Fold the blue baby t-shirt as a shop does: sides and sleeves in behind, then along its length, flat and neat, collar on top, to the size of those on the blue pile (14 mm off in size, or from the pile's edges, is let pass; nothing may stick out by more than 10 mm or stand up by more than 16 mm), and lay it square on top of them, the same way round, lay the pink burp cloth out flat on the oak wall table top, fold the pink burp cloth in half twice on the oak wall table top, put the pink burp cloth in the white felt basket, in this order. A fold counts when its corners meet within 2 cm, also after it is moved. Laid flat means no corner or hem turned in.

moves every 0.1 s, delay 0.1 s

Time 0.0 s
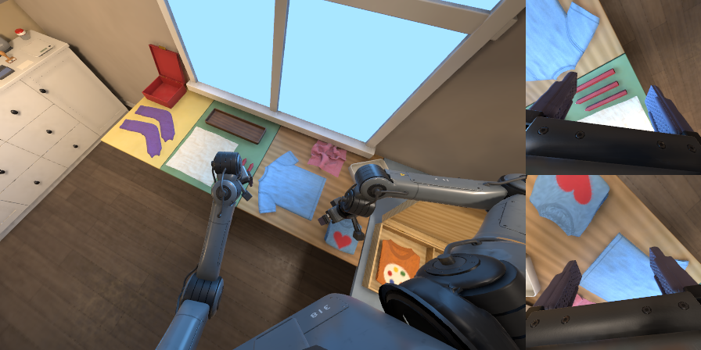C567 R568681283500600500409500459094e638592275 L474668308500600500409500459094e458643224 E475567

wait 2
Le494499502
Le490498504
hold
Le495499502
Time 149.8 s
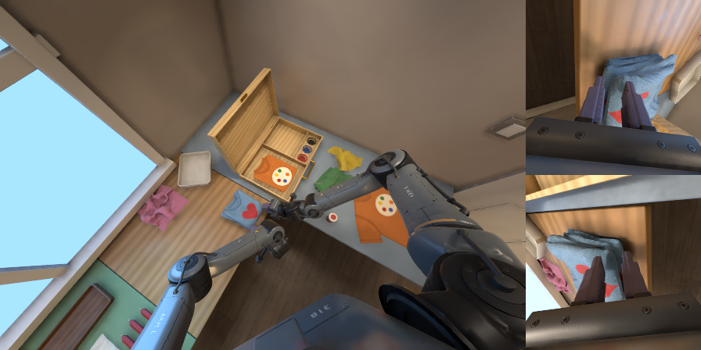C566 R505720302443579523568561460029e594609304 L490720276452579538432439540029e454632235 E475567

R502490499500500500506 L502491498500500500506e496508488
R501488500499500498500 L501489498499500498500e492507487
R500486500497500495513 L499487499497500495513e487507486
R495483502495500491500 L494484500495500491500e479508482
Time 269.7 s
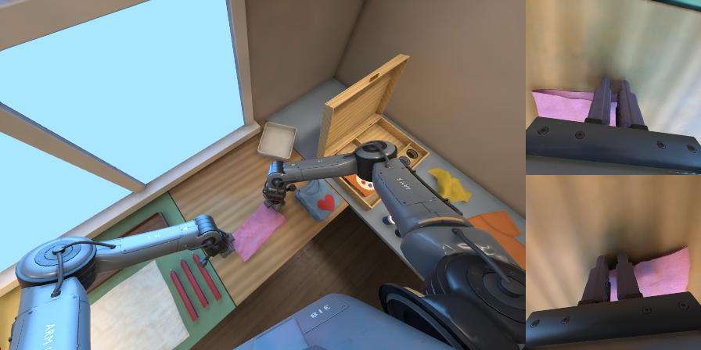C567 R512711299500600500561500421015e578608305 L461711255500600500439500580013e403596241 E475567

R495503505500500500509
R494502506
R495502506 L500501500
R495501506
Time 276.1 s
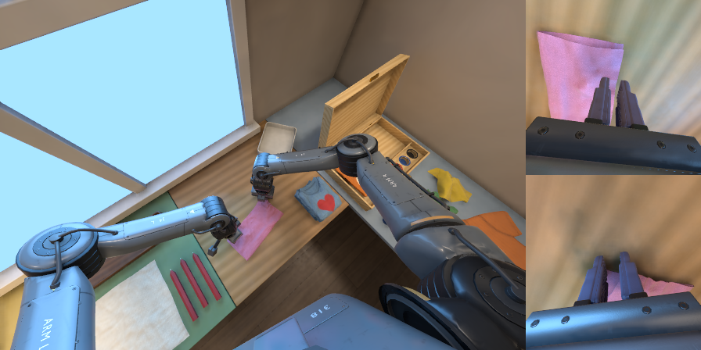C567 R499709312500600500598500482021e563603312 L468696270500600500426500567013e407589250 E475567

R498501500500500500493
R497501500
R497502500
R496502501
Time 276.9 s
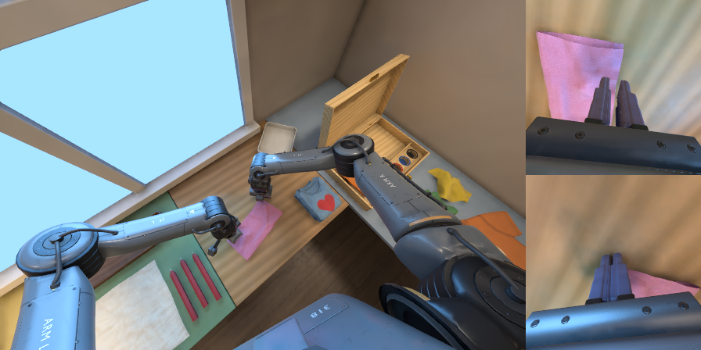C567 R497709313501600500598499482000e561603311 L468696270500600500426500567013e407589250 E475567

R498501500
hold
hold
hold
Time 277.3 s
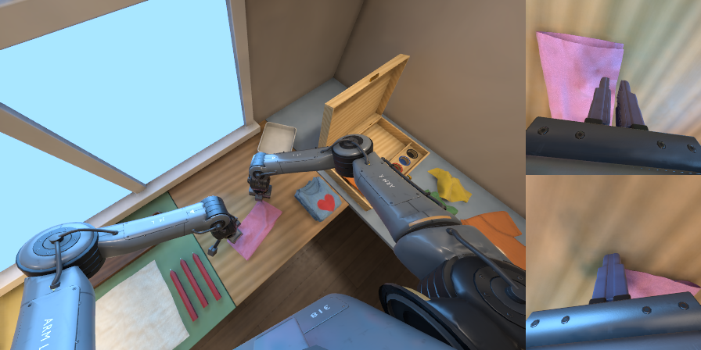C567 R497709313501600500598499482000e560603311 L468696270500600500426500567013e407589250 E475567

R500493500500501501500
R500485500500503501500
R501483500500507500500
R501484498500510500500
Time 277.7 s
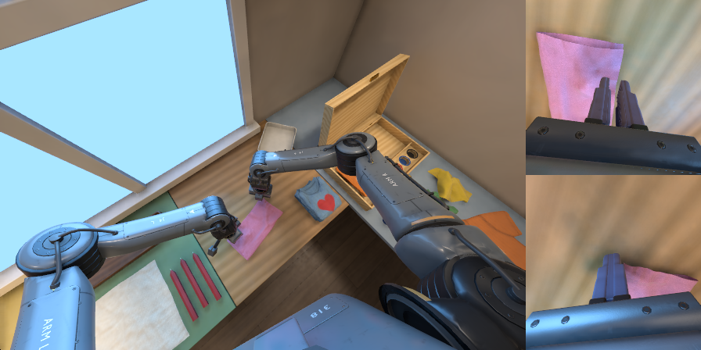C567 R497704313500600500597500476000e562601312 L468696270500600500426500567013e407589250 E475567

R501485496500512500500
R503486494500514500500
R504488492500515499500
R504490489500514499500
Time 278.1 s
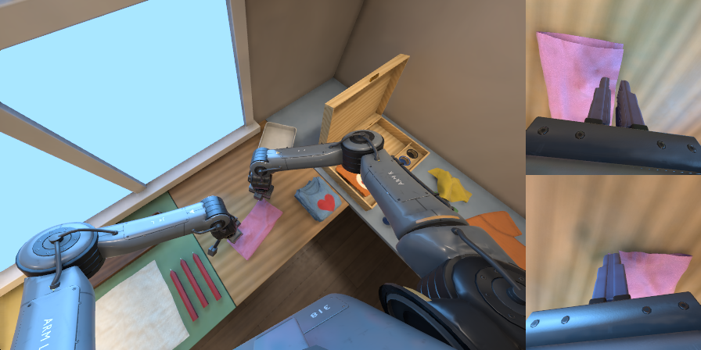C567 R498698310500600500590500457000e565600313 L468696270500600500426500567013e407589250 E475567

R504493488500513500500
R505496489500512500500
R505498489500510500500e504499500
R504499491500508500500e502495502
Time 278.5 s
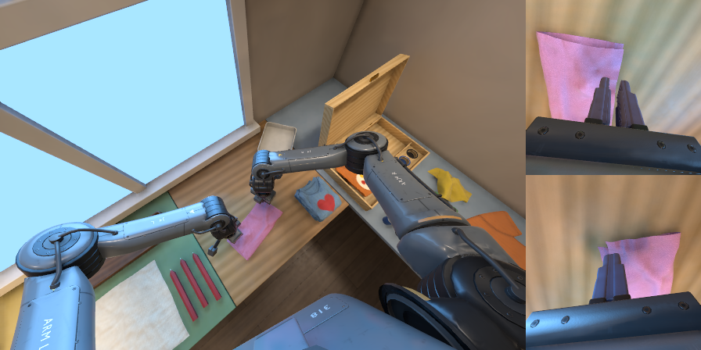C567 R500696305500600500582500443000e568601312 L468696270500600500426500567013e407589250 E475567

R502499495
hold
hold
hold
R501501502500499500510
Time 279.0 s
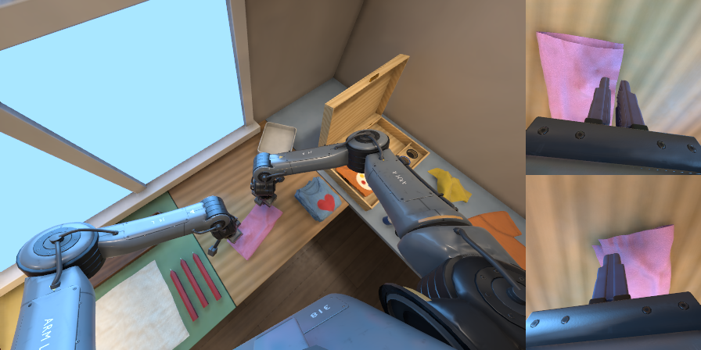C567 R502697300500600500578500438000e569602309 L469698266500600500426500568013e408591247 E475567

R501502504500498500515
R501503505500496500500
R501504506500495500526
R502506506500495500500
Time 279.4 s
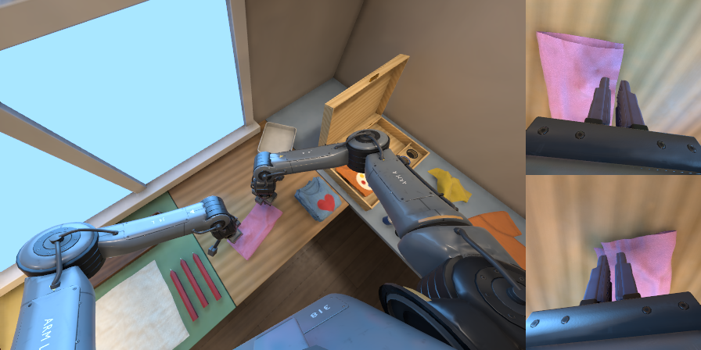C567 R502698302500600500582500442026e570602309 L469698266500600500426500568013e408591247 E475567

R502507506500495500512
R501509506500494500500
R500510506500494500506
R500512506500495500500
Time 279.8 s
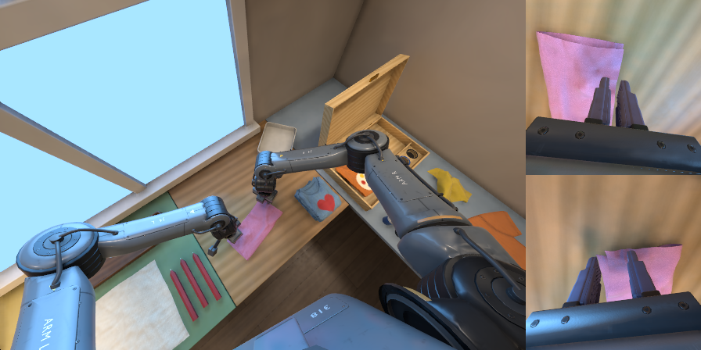C567 R503702305500600500586500449044e569602309 L469698266500600500426500568013e408591247 E475567

R499512506500497500500
R499513504500498500500
R499513502
R500512500
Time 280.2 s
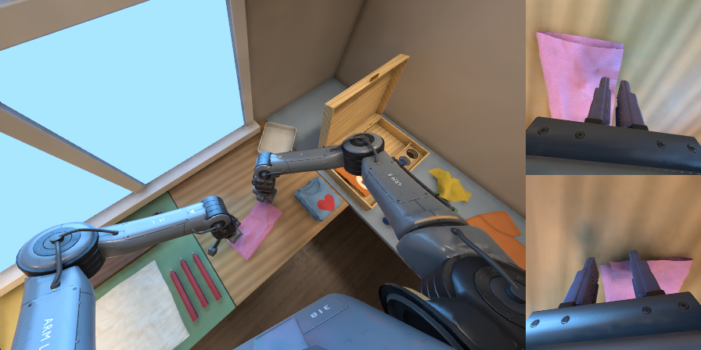C567 R502708307500600500588500453044e568604308 L469698266500600500426500568013e408591247 E475567

R501509499
hold
R500501500
hold
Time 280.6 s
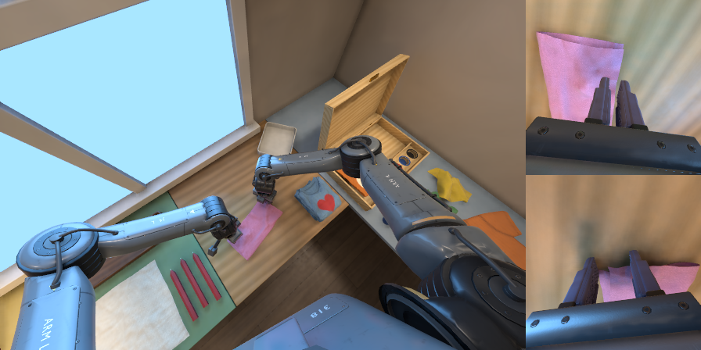C567 R503710306500600500588500452044e567606307 L469698266500600500426500568013e408591247 E475567

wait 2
R500501500
hold
R500501500
R500502500500500500496
R499502501
R499502501500500500492
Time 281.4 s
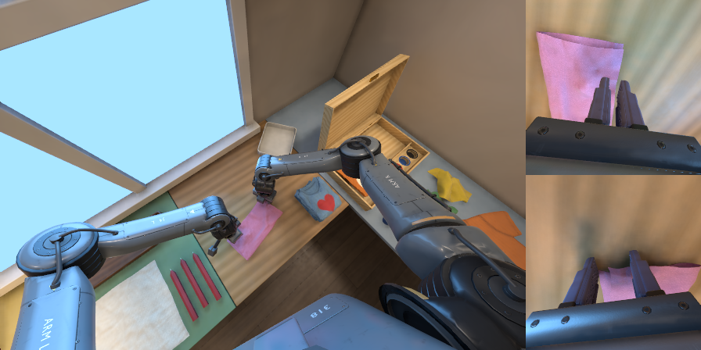C567 R503711306500600500588500452044e567606307 L469698266500600500426500568013e408591247 E475567

R498502501
R497501501501500500494
R497501502
R497502501500500501496
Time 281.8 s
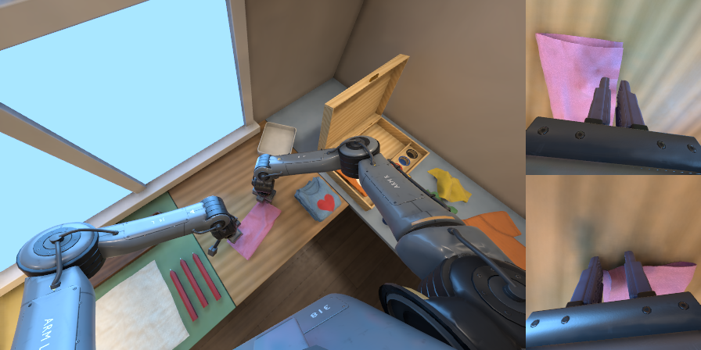C567 R502711307501600500588499453032e566606307 L469698266500600500426500568013e408591247 E475567

R497502501
R497501501500501500495
R496502502
hold
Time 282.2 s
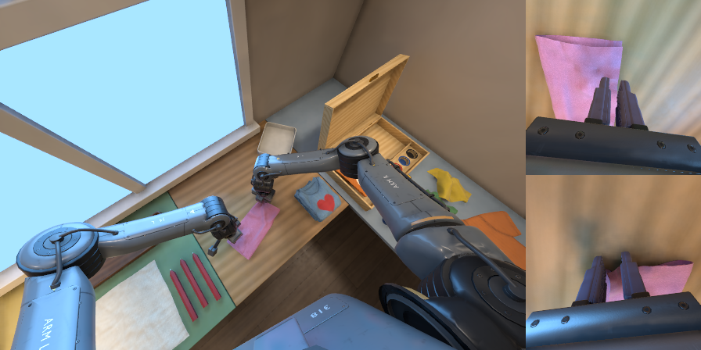C567 R501711307501600499588499452024e565606307 L469698266500600500426500568013e408591247 E475567

R498502501501500501500
hold
hold
R499497500
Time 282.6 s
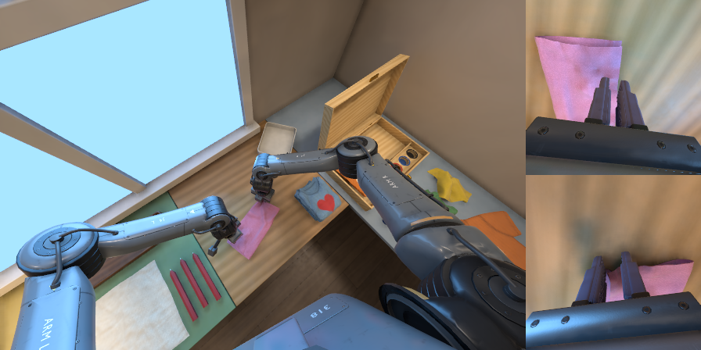C567 R501711308500600499588499452024e565606307 L469698266500600500426500568013e408591247 E475567

R499493500
R500489500501501500500
R500487500500502500500
R500486498500504500500
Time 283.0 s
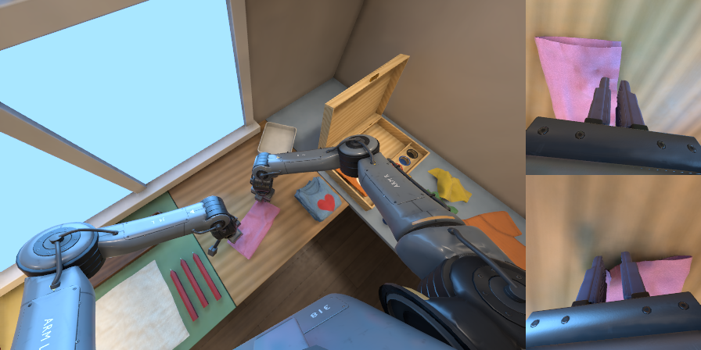C567 R501707308500600500587500451023e566604308 L469698266500600500426500568013e408591247 E475567

R500486495500506500500
R499486492500506500500
R499486490500506500500
R500488488500506500500
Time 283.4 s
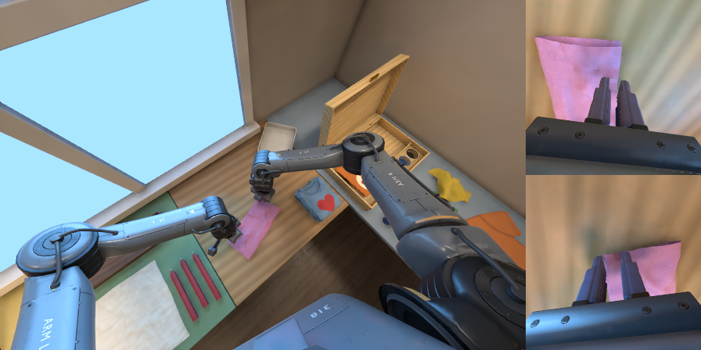C567 R500701305500600500583500444023e568603308 L469698266500600500426500568013e408591247 E475567

R499490488500505500500
R499492488500504500500e498496502
R499494490500503500500e497493503
R500497495
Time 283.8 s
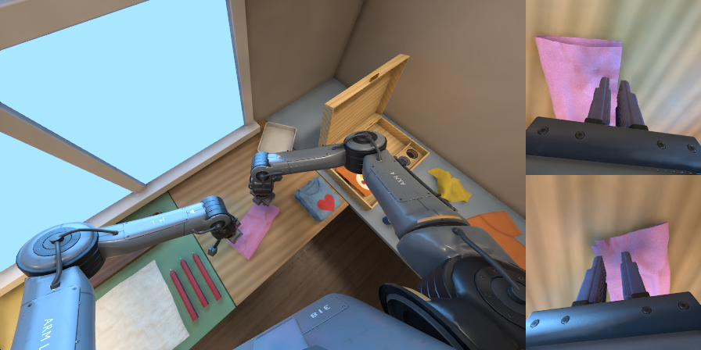C567 R500697300500600500579501438023e568601309 L469698266500600500426500568013e408591247 E475567

hold
hold
hold
R501499496500504500500 L498499502500504500503
R503498493500509500503e501498501 L497498505500508500505
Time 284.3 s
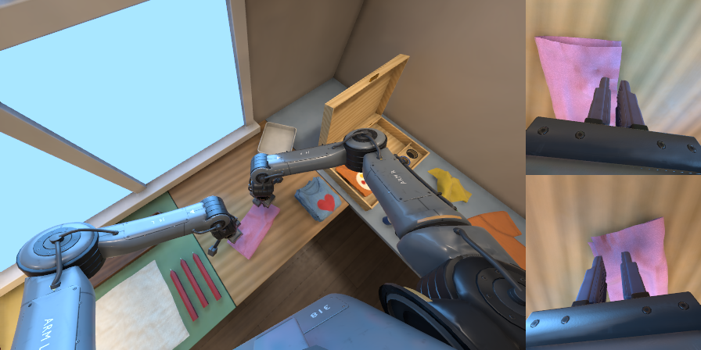C567 R500696299500600500578500438023e568601309 L469698266500600500426500568013e408591247 E475567

R504498491500511500500e502496502 L497497506500510500500
R505498491500511500504e501495502 L497497507500511500508
R505498490499512500500e502497501 L497497508500512500500
R504497490499513500506e501497501 L497497507500512500503
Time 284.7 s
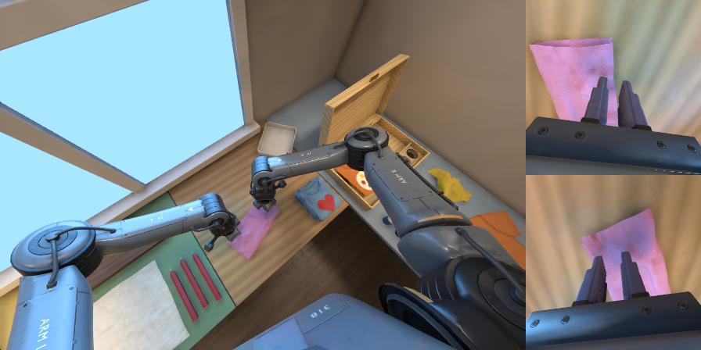C567 R502695295500600500566500425027e569599310 L468696269500600500439500579021e409588248 E475567

R504498489500514500500e500498501 L498497507500513500500
R504499488500514500500e500498501 L498497508500514500504
R504499488500515500500e500499500 L499498508500514500500
R503498489500515500504e499497501 L500498507500515500503
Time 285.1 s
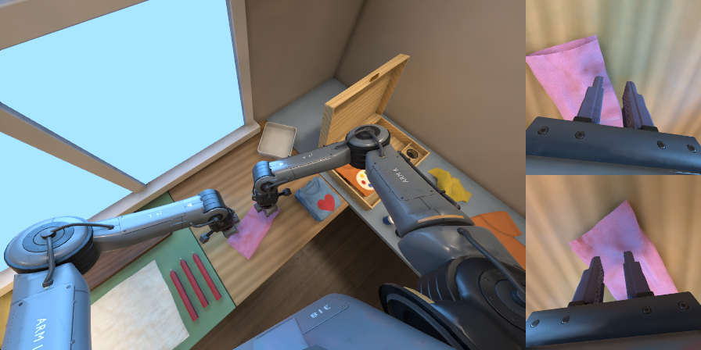C567 R502693294500600500552500414029e567597314 L466693276500600500453500588028e408584252 E475567

R503499488500515500500 L501498507500515500500
R502499488500516500500 L501498507500515500504
R501499488500517500500e496499500 L502499505500515500500e507493506
R500500489500516500504e493494502 L504500504500516500500
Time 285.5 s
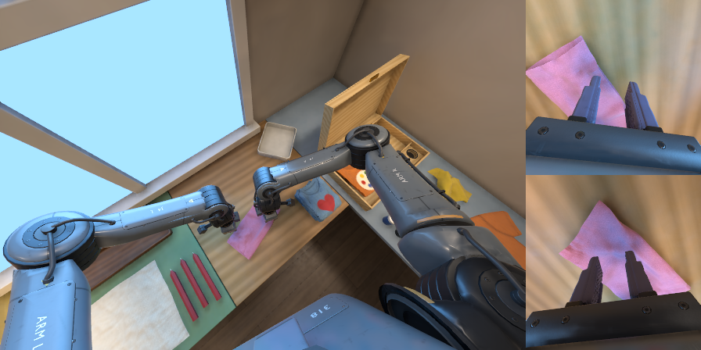C567 R505694285500600500529500404033e569599310 L467694276500600500475500597035e411583251 E475567

R500500490500516501500e497498501 L505500504500516499500
R500500489500516502500 L506500504499515498504
R499501488500516502500 L506501504499515498500
R498501489500516502504 L507501504500515498500
